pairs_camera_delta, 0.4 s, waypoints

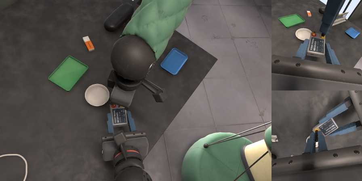R -34 26 626, -14 43 89, -29 84 -46, 8. L -46 77 642, -19 -65 74, 98 -8 19, 44. Camera 700, 14 -43 -89

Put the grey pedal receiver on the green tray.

R: position x=+0 y=+0 z=-1 rotation rx=-7.0 ry=+21.6 rz=+45.2 grip=-2 | L: position x=+0 y=+0 z=-1 rotation rx=+0.0 ry=+0.0 rz=-0.1 grip=-10
